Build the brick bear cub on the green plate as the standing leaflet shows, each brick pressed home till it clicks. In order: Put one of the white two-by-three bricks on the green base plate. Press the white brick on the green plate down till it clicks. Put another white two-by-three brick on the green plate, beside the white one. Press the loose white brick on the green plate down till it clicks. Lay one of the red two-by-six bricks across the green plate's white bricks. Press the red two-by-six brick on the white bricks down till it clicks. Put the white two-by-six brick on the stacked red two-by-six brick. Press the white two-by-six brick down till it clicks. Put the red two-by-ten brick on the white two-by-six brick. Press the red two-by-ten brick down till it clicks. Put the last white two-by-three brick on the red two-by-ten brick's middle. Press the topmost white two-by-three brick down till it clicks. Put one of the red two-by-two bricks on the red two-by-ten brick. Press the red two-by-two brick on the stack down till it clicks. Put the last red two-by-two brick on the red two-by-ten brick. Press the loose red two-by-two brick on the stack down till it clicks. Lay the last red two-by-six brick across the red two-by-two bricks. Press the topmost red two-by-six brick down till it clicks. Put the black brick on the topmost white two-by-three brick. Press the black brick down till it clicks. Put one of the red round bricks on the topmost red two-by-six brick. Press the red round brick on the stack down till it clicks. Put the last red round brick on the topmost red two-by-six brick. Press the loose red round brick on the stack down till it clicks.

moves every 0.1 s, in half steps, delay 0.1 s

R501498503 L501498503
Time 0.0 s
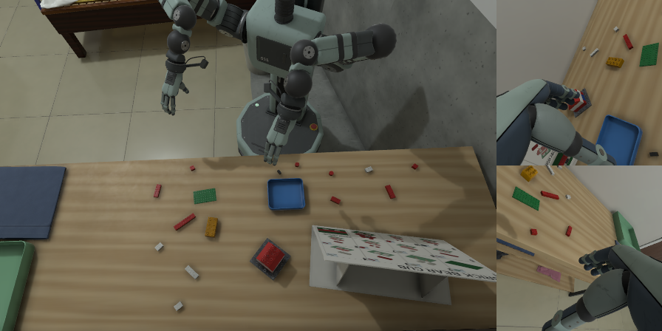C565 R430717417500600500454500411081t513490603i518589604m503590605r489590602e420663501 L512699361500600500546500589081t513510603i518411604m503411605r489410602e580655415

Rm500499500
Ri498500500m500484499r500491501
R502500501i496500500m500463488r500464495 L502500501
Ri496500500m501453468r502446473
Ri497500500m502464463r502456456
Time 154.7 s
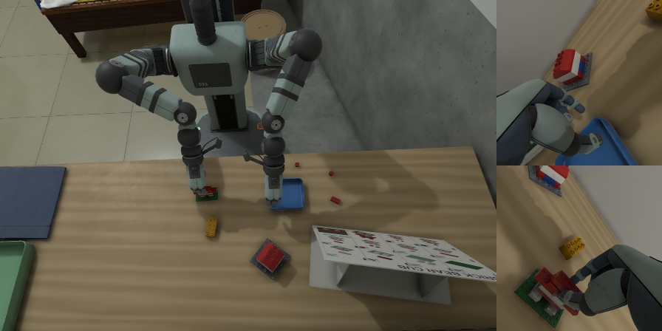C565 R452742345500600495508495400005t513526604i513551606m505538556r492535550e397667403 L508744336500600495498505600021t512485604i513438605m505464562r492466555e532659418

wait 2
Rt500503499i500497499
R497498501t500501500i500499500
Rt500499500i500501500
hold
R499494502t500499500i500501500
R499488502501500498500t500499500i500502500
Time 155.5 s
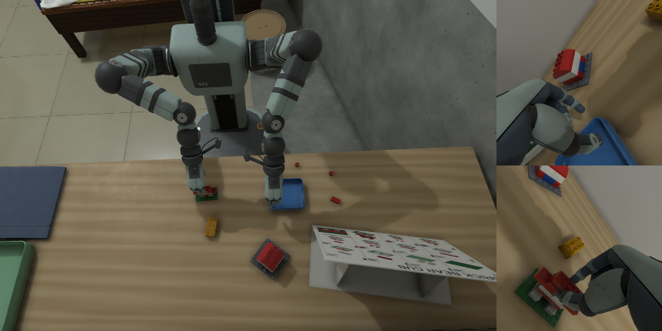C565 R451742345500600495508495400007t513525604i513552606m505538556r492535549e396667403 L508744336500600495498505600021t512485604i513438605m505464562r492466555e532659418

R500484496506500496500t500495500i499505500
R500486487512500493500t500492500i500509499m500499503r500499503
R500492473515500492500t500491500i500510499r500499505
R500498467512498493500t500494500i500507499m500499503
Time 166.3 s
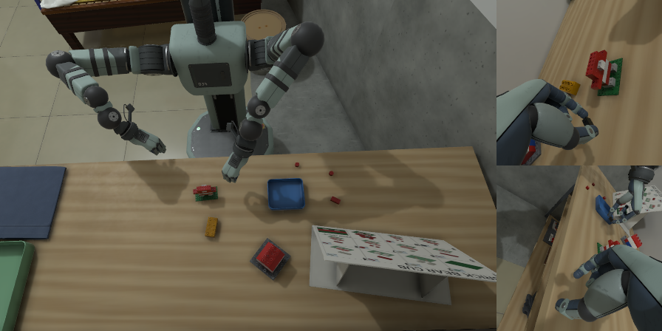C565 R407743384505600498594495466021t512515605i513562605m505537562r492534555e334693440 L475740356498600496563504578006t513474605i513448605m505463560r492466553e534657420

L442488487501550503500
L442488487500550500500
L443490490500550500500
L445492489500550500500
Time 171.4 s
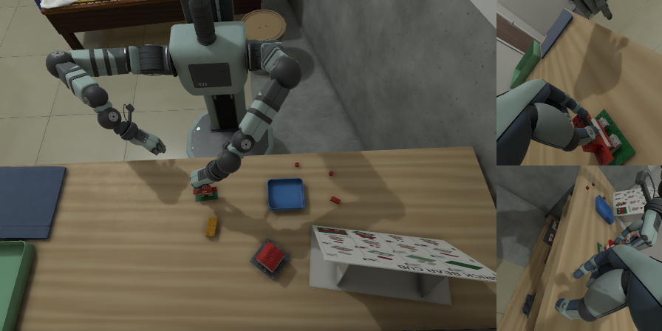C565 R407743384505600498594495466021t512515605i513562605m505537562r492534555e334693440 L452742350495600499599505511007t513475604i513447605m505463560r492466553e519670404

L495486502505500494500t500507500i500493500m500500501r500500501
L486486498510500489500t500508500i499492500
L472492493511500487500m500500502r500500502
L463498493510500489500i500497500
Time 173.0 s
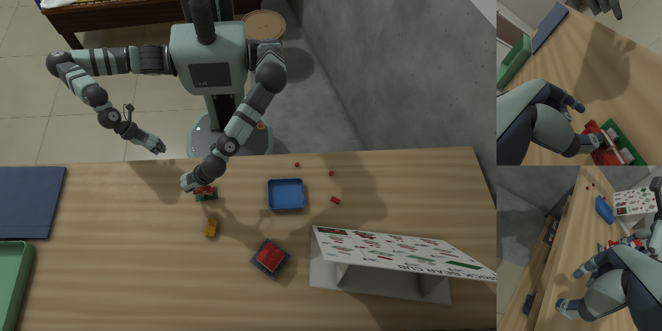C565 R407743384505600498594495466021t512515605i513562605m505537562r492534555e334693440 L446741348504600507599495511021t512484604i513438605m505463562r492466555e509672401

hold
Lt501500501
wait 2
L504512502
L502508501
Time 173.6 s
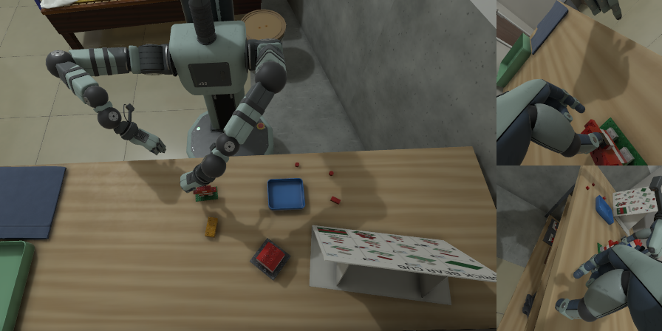C565 R407743384505600498594495466021t512515605i513562605m505537562r492534555e334693440 L446741348505600506599495511021t512484604i513438605m505463562r492466555e509672401

L501504503
L501500503t500501501
L501494503
L504488502t500498500i500501500
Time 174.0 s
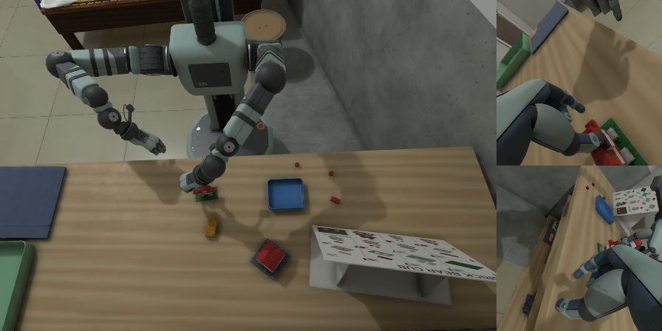C565 R407743384505600498594495466021t512515605i513562605m505537562r492534555e334693440 L446741348505600507599495511022t513485605i513438605m505463562r492466555e509672401

L516486503499494502500t500497499
L532486507499488502500t500496499i500503500m500500499r500500499
R503498504 L564492511499478502500i500501500m500500501r500500501e558478519
L589498514497468501500i500501500m500500501r500500501e578474531
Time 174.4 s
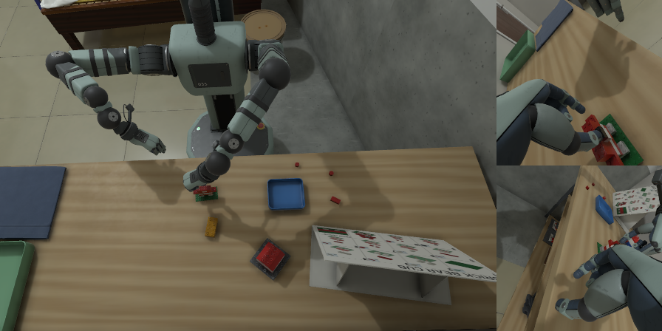C565 R407743384505600498594495466021t512515605i513562605m505537562r492534555e334693440 L452738349503600507598496520017t513481604i513439605m505463562r492466555e516668404

L606504516497462501500t500498500i500502500m500500499r500500499
L611506518497460501500t500501500i500501500m499500500r499500500
L611506518497458501500t500499500i500502500m500500499r500500499
L611506518497458501500t499500500i500501500m500500501r500500501
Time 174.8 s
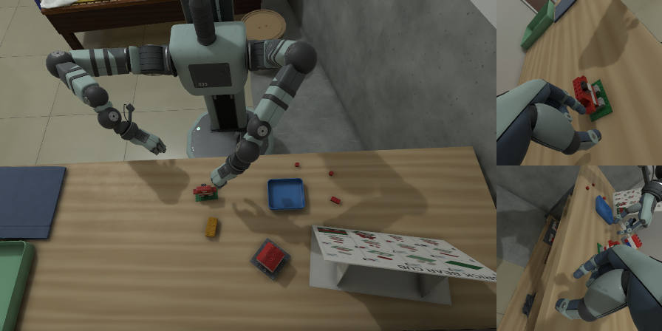C565 R407743384505600498594495466021t512515605i513562605m505537562r492534555e334693440 L475740352500600506588498548016t513481604i513440605m505463562r491466555e534663414

L611506518496458500500
L614508517496458500500
L612506516497460501500
L611506518497460501500
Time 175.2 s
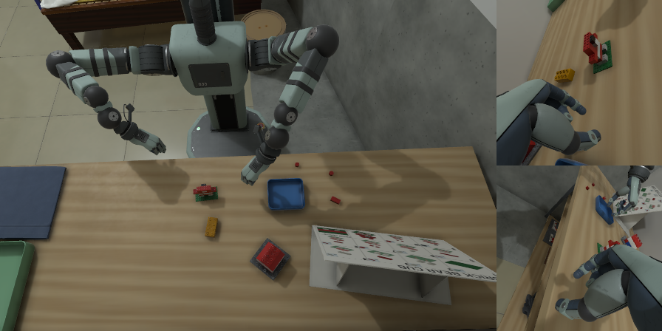C565 R407743384505600498594495466021t512515605i513562605m505537562r492534555e334693440 L495742355497600503572500570015t512480604i513441605m505463562r492466556e545662424

L611506518496458498500e557510556
L611506518496458498500
L610506520496460498500
L610508520496460498500
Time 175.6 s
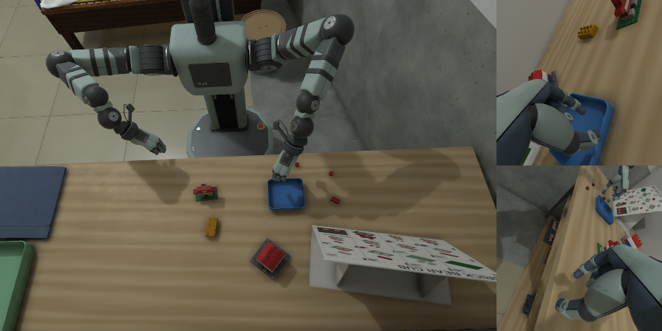C565 R407743384505600498594495466021t512515605i513562605m505537562r492534555e334693440 L522743359497600499544502590015t512480604i513441605m505463562r492466556e560665439

L609506517496458498500
L607506518498458499500e537528547
L597504516498462499500e564578542
L588504516497466496500e577618535
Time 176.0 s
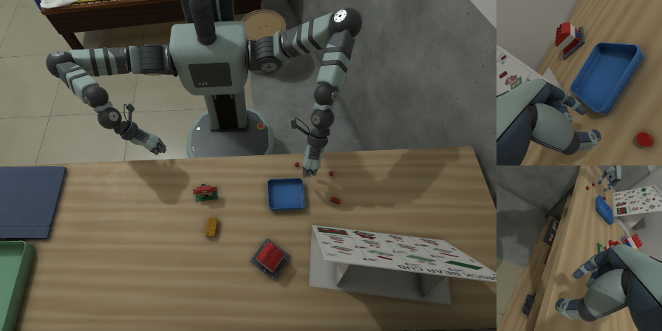C565 R407743384505600498594495466021t512515605i513562605m505537562r492534555e334693440 L541745362498600497519503598015t512480604i513441605m505463562r492466556e567668448

L583506516499468497500e561618525
L581506517499470497500e539598516
L566506514499472497500e523572511
L547508509499476497500e513544506
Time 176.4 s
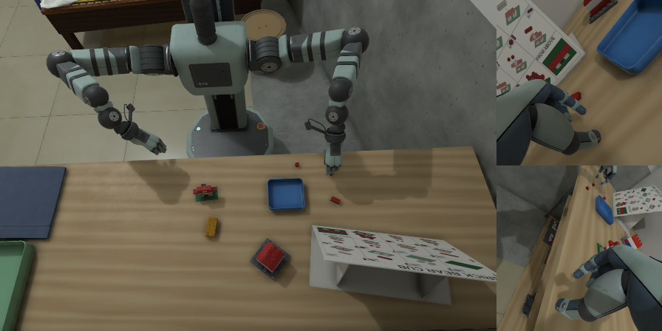C565 R407743384505600498594495466021t512515605i513562605m505537562r492534555e334693440 L559747365499600495497505600015t512480604i513441605m505463562r492466556e580692454

L528508507499484497500
hold
L501500503498498499500
L499498502
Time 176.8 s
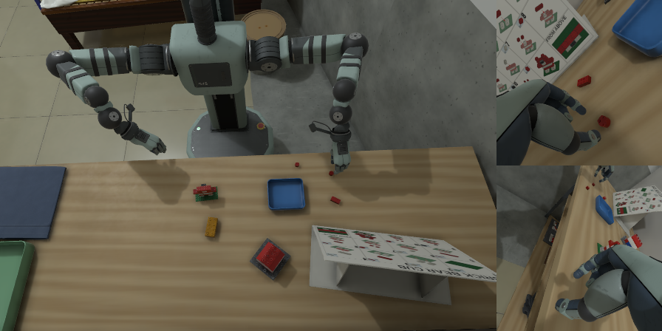C565 R407743384504600498594495466021t512515605i513562605m505537562r492534555e334693440 L564748366501600495487505599015t512480604i513441605m505463562r492466556e582699455

hold
hold
hold
L496498503
hold
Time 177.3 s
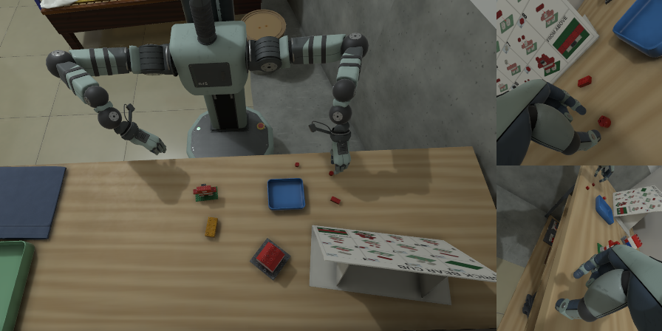C565 R407743384505600498594495466021t512515605i513562605m505537562r492534555e334693440 L564748366501600494487506599015t512480604i513441605m505463562r492466556e582700456

L497498501
hold
hold
L498506499500496500500
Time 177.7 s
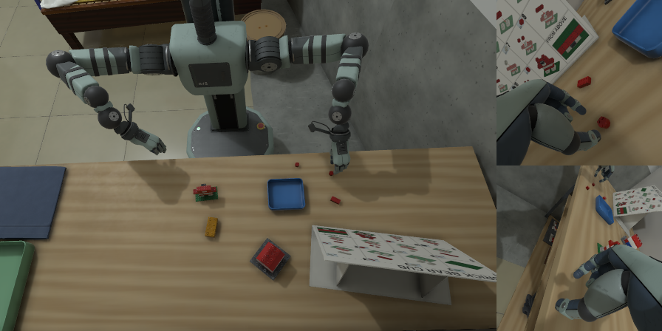C565 R407743384504600498594495466021t512515605i513562605m505537562r492534555e334693440 L563748366501600495487506599015t512480604i513441605m505463562r492466556e581699455

L498516495500492500500
L497522492500488500500e497496483
L497526492500488500500e498504481
L497526496e498504486
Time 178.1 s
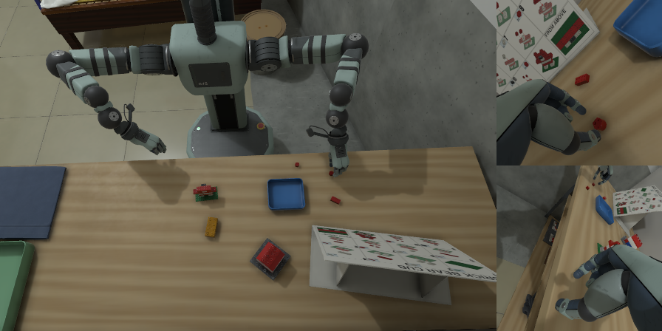C565 R407743384505600498594495466021t512515605i513562605m505537562r492534555e334693440 L563752364501600495480505598015t512480604i513441605m505463562r492466556e581698454

L498520499499498502500e500504496
L499516502e500506496
L499512502e500506496
Le500504496
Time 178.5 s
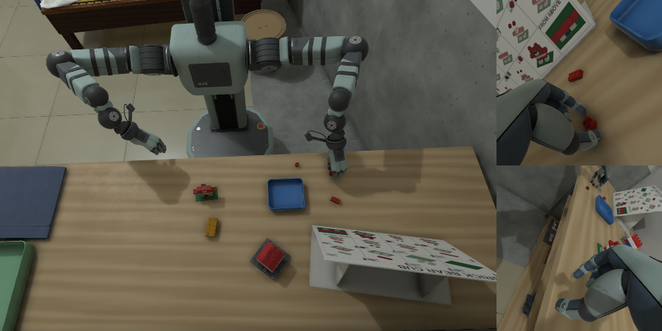C565 R407743384504600498594495466021t512515605i513562605m505537562r492534555e334693440 L563756364501600495478505597016t512481604i513441605m505463562r492466556e581700452

Lt501500500
hold
hold
L501500503t501499500i499501500
L500498504i500502500
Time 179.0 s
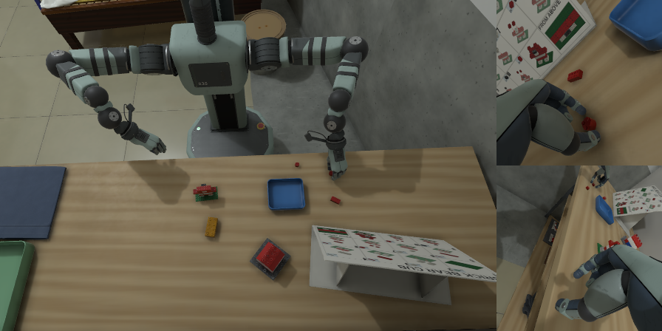C565 R407743384505600498594495466021t512515605i513562605m505537562r492534555e334693440 L563756364501600495478505597016t512481604i513441605m505463562r492466556e581700452

L500498504t501495499i500506499m500500498r500500498
Lt501495499m500500497
Lt500495499i500505499r500500497
Lt500497500m500500497
